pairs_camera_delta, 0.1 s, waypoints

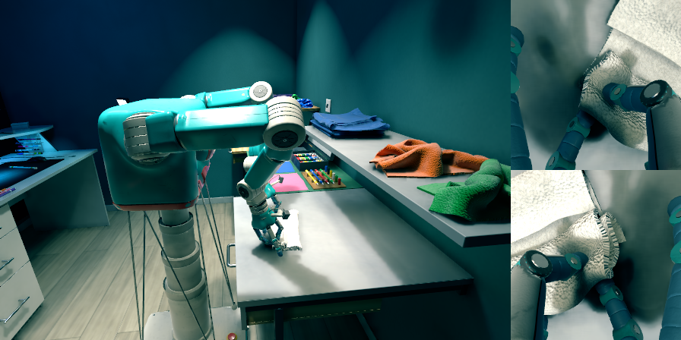R 56 242 900, 32 89 32, -91 39 -17, 8, tips 0 -17 122, 75 0 122, 0 4 124, -78 0 121. L 66 172 1096, 32 90 30, 91 -19 -37, 8, tips 0 17 121, 75 0 122, 0 -4 121, -86 0 117. Base. Camera 1298, -3 -94 -33

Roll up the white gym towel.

R: position x=+19 y=-20 z=-7 rotation rx=-0.2 ry=+0.1 rz=+0.3 grip=-8 thumb thumb_x=+0 thumb_y=+28 thumb_z=-20 index index_x=+0 index_y=+0 index_z=+0 middle middle_x=+0 middle_y=-37 middle_z=-40 ring ring_x=+2 ring_y=+0 ring_z=+1 | L: position x=+9 y=-19 z=-7 rotation rx=+0.4 ry=-0.2 rz=+0.1 grip=-8 thumb thumb_x=+0 thumb_y=-26 thumb_z=-18 index index_x=-1 index_y=+0 index_z=+0 middle middle_x=+0 middle_y=+32 middle_z=-32 ring ring_x=+1 ring_y=+0 ring_z=+1 | base forward=+0 left=+0 turn_left=+0.0
